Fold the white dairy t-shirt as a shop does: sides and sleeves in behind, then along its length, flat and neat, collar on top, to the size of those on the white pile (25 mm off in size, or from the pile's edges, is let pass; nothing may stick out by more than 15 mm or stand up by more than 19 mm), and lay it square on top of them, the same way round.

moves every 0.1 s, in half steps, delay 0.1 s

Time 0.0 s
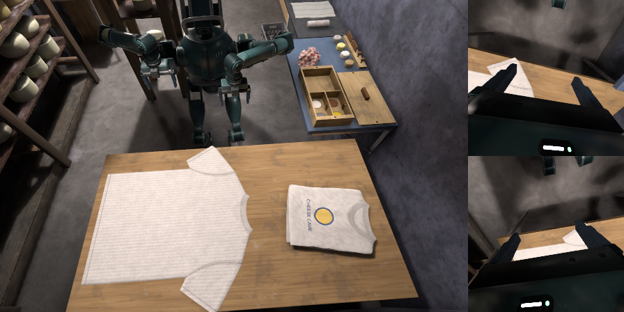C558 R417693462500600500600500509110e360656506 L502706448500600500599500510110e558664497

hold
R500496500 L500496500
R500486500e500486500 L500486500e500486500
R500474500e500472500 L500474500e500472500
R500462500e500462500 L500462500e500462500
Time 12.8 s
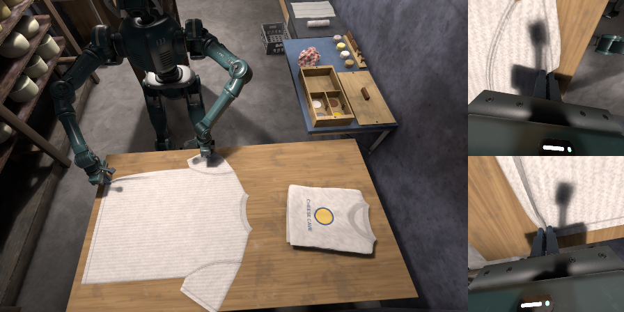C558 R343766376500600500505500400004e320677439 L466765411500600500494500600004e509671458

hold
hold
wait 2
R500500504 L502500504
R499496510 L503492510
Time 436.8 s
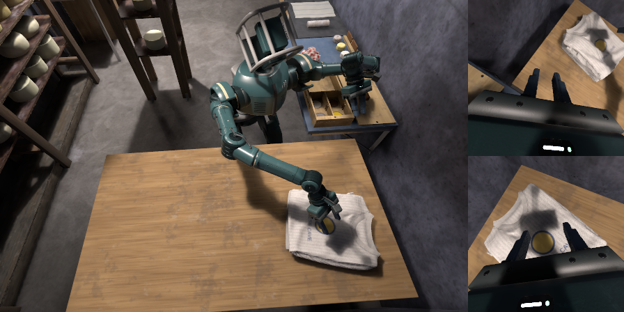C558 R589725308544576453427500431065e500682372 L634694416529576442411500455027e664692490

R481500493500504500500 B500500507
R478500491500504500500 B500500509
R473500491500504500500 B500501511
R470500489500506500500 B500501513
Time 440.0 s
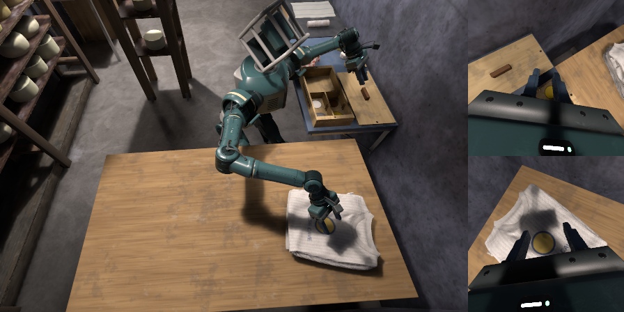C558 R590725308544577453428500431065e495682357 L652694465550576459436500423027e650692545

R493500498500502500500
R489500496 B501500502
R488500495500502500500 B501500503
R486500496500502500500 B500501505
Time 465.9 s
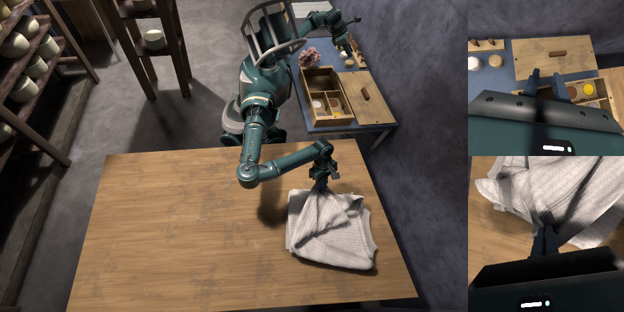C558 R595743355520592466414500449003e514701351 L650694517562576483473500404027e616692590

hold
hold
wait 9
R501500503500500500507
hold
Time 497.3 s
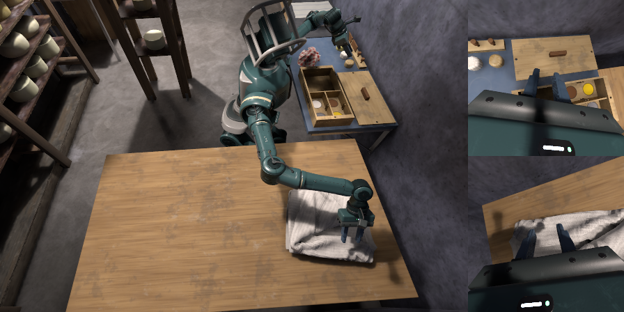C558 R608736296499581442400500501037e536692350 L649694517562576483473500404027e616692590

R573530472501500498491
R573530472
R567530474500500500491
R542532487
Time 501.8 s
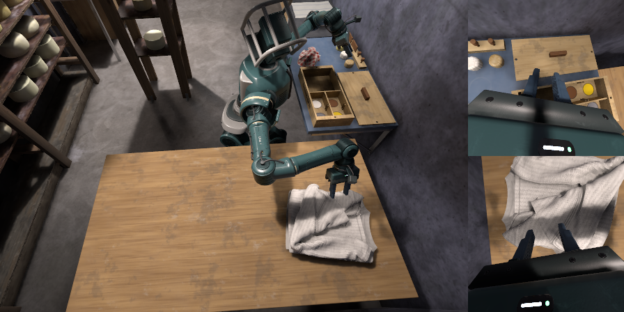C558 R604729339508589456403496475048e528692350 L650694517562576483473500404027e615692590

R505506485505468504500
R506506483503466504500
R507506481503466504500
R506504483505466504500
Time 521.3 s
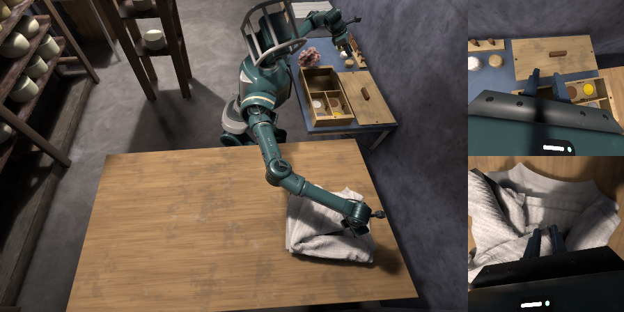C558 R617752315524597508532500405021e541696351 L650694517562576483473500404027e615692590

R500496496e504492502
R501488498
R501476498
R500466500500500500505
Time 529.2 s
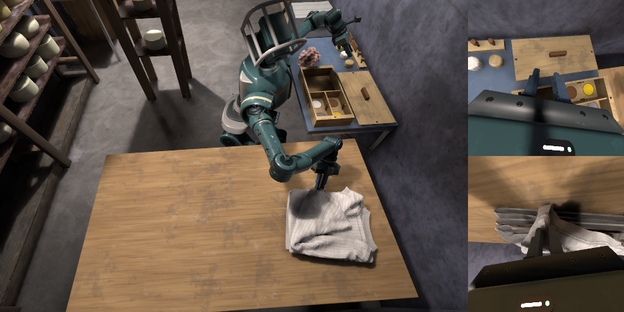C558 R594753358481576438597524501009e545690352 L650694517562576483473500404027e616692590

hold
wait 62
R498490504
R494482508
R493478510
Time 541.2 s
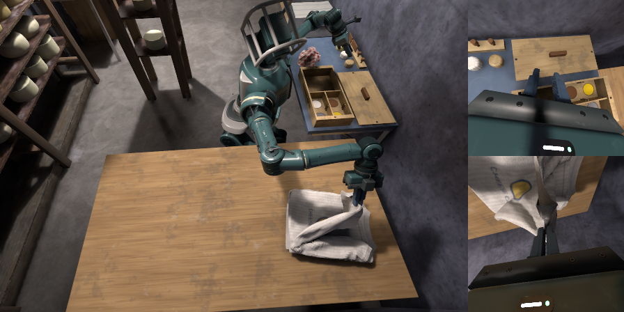C558 R609707321503585447600499503005e535679353 L650694517562576483473500404027e616692590

R527514471499500493500e512496503
R525514470499500493500
R525514470497500492500
R524516472497500492500
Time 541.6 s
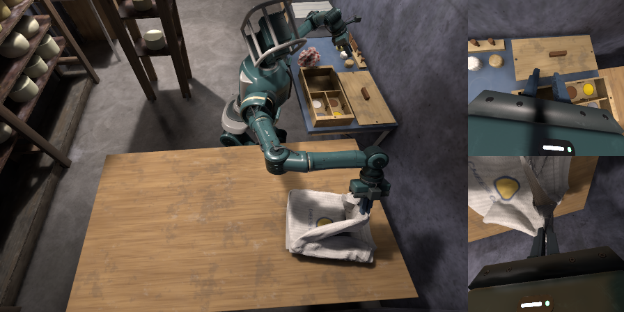C558 R615710314506584447600494502005e539679354 L650694517562576483473500404027e616692590

R523518471499502493500
R521520470498502495500
R521522470498500495500
R519524469499500493500
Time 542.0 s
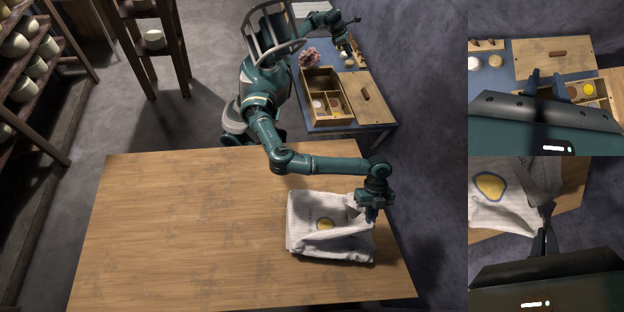C558 R620715307509583446599490501005e542680354 L650694517562576483473500404027e616692590

R518524471499500493500
R518524471497500492500
R519524469497502492500
R518524471499502493500
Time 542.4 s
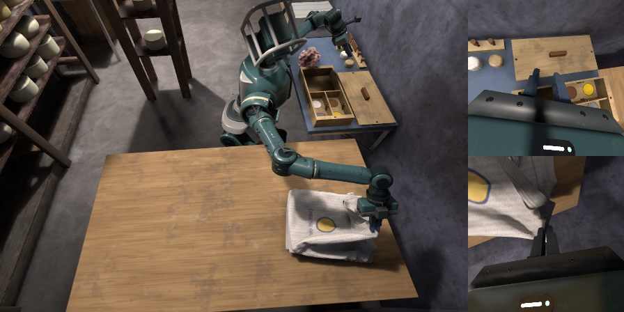C558 R623720301514582444599484501005e545682354 L650694517562576483473500404027e616692590

R516526475
R514528476
R513530477
R513530477
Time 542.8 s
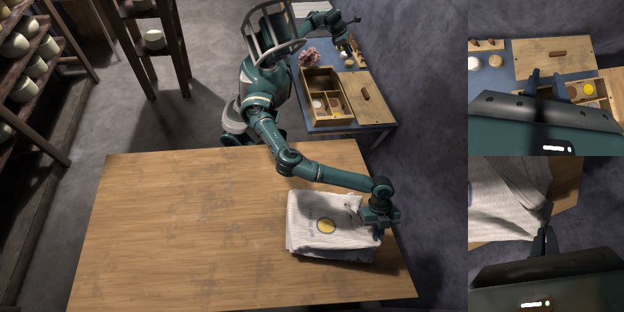C558 R627726295515582444598482501005e549684355 L650694517562576483473500404027e616692590

R515530478
R514530480
R512530479
R512530479
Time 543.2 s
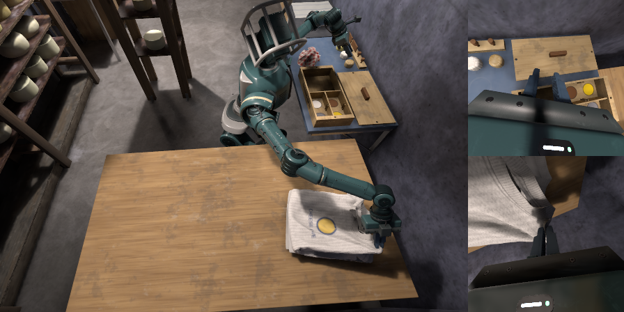C558 R630733290515582444598482501005e555687356 L650694517562576483473500404027e616692590

R510528483
R508524488
R504520491
R504520491
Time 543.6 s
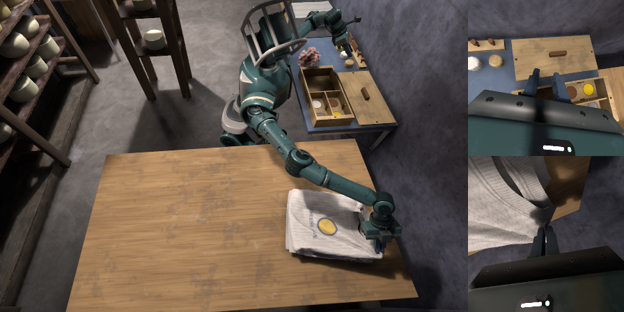C558 R631739287515582444598482501005e560690357 L650694517562576483473500404027e616692590

R507520490
R506520492
R503514495
hold
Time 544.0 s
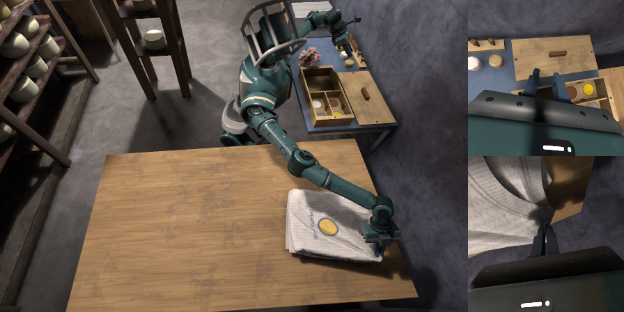C558 R632743285515582444598482501005e563693358 L650694517562576483473500404027e616692590

hold
hold
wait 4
R501502498504498495500
R503504495509498491500
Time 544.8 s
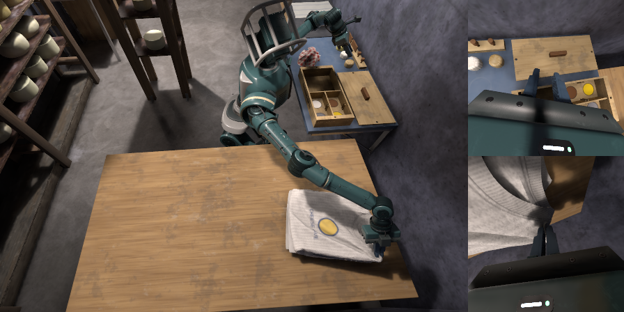C558 R633743285516582444598482501005e563693358 L650694517562576483473500404027e616692590

R502506492510498489500
R503506495510498489500
R503506495511498490500
R503508495511498490500
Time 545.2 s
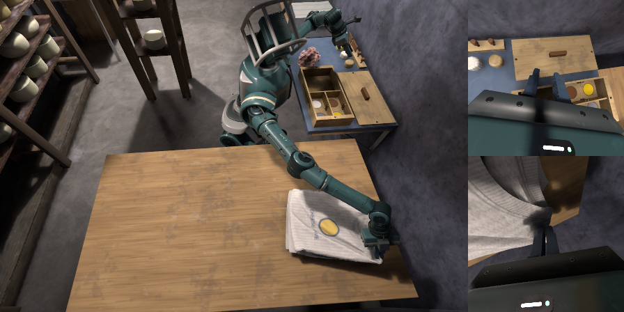C558 R633744283523584451597474500005e562695358 L650694517562576483473500404027e616692590

R504510497509498491500
R503510499508498493500
R500512500508498493500
R502512501508498493500
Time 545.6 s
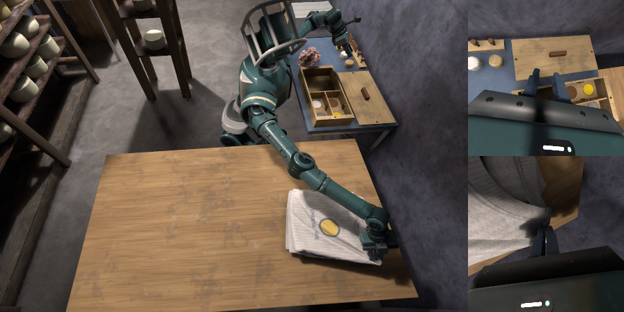C558 R633746283529586457595468500005e563697358 L650694517562576483473500404027e616692590

R501512498507498494500
R503512499505498494500
R502508501
R500504500501500498500
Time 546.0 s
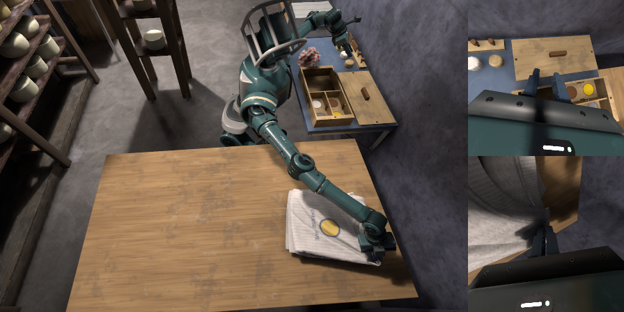C558 R634749283533586462593464500005e564699358 L650694517562576483473500404027e616692590

R498500499
hold
hold
hold
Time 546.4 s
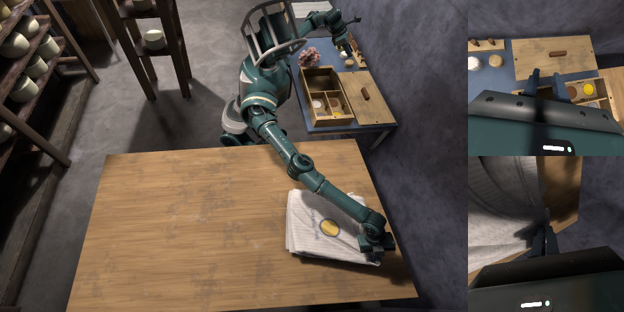C558 R633749283534586462593463499005e563699357 L650694517562576483473500404027e616692590

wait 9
R499500497
R498500495
R497500492
R497498492
R496498494
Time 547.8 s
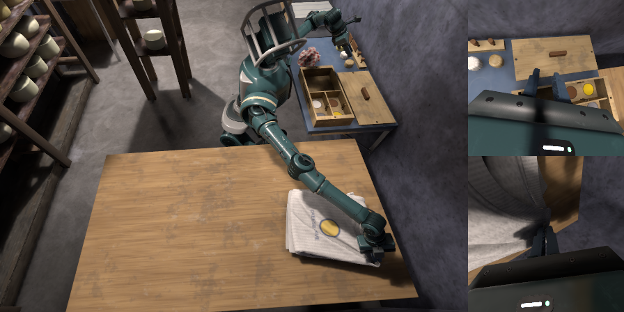C558 R633749282534586462593463499005e564700358 L650694517562576483473500404027e616692590

R496498494
hold
hold
hold
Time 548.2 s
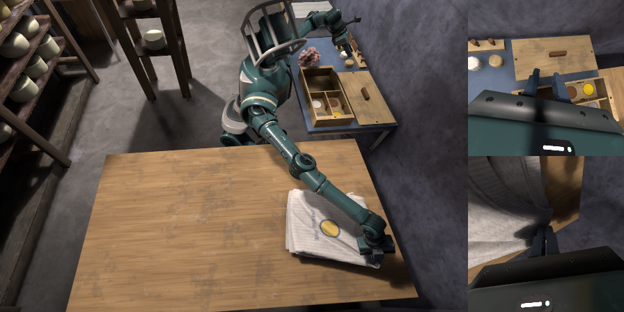C558 R632748280534586462593463499005e565700359 L650694517562576483473500404027e616692590

hold
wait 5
R499502502
R496504505
R495506506
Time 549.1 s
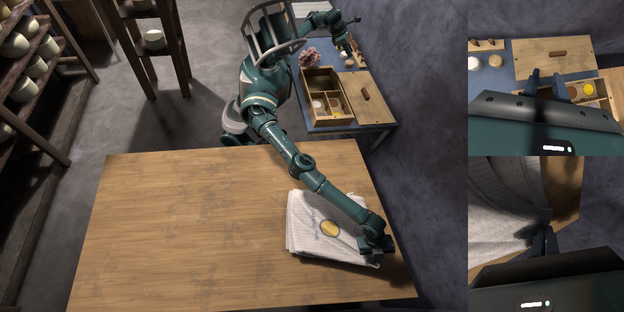C558 R632749281534586462593463499005e565700358 L650694517562576483473500404027e616692590

R497506507
R497508505
R498510504
R496510503
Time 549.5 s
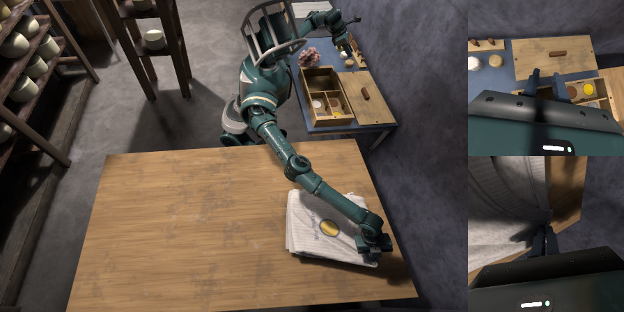C558 R631750282534586462593463499005e560699356 L650694517562576483473500404027e616692590

R498510504
R499510502
R499510502
R499506502502500501500
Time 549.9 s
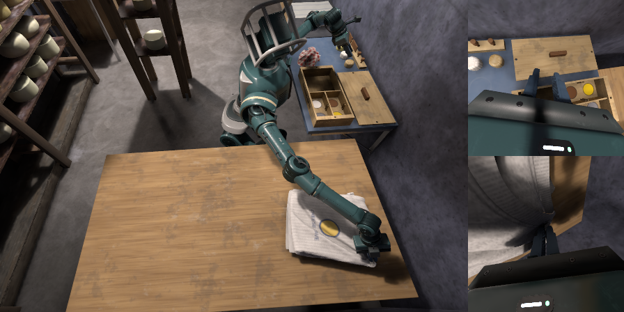C558 R631752283534586462593463499004e559700355 L650694517562576483473500404027e616692590

hold
hold
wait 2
R503500499500500500504
R504500500500500500507
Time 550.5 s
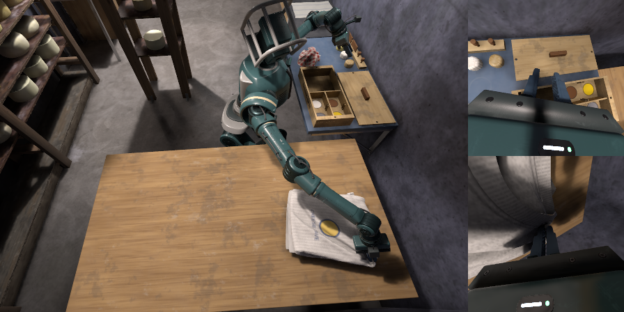C558 R631752283533586462593464499004e559700356 L650694517562576483473500404027e616692590

hold
R504500500500500500511
hold
R502498501
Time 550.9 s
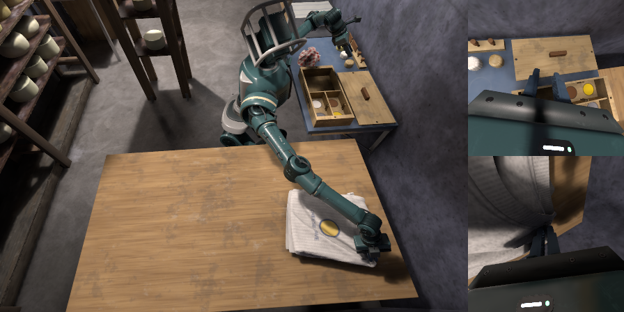C558 R632752283533586462593464499011e560700356 L650694517562576483473500404027e616692590

R499492502
R496486505
R495474506
R495464506
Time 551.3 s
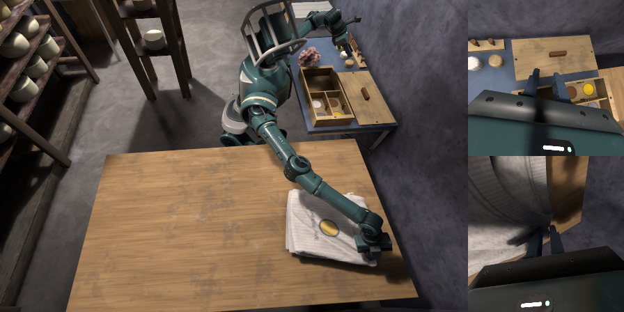C558 R632751283533586462593464499015e559699356 L650694517562576483473500404027e616692590

R496458505
R496460505
R496476503
hold
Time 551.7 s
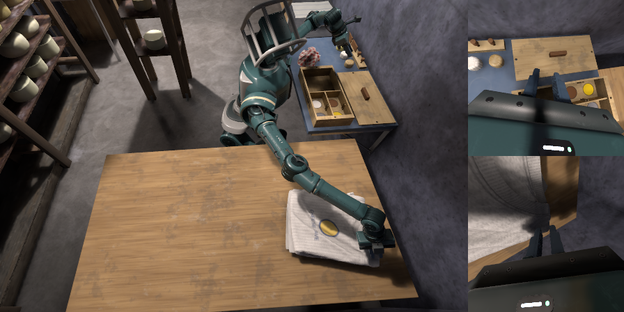C558 R631742285533586462593464499015e556695355 L650694517562576483473500404027e616692590

hold
hold
hold
R496496505504506495500
R491492509511514492500
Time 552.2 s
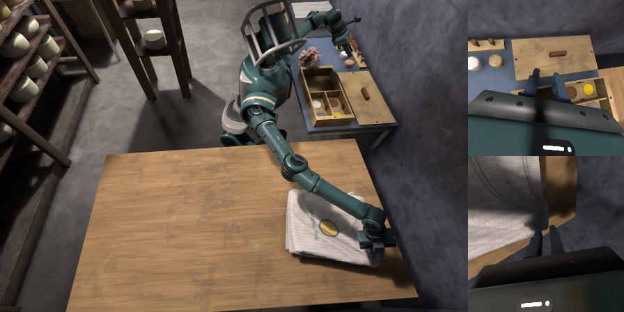C558 R630741285533586462593464499015e556695355 L650694517562576483473500404027e616692590

R487488509513518491500
R488488512514518489500e479488492
R488490512516520490500
R486488511516520490500
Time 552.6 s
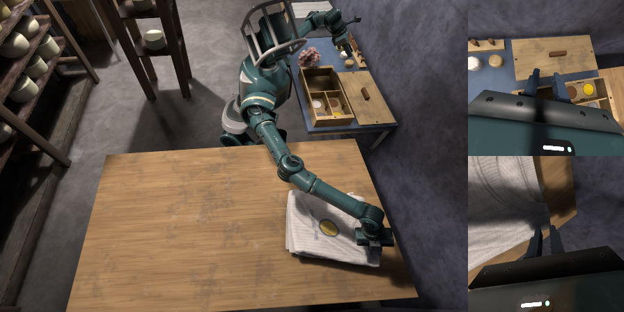C558 R628739287535587466589458485015e551694353 L650694517562576483473500404027e616692590

R485488513517522488500
R483488512517522488500
R484486515517522488500
R484486515519524487500
